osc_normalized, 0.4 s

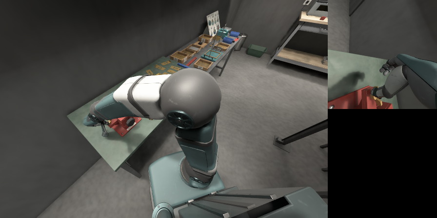R 392 414 120, 34 -8 -94, 23 97 0, 52, tips 15 13 124, 21 79 126, 4 79 125. Base. Camera 12 154 648, 59 -15 -79, -25 -97 0

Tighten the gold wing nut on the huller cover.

[0.273, -0.004, -0.002, 0.006, 0.000, -0.096, -0.02, 0.001, 0.008, 0.001, 0.000, 0.000, 0.000, 0.000, 0.000, 0.000, 0.000, 0.000, 0.000]
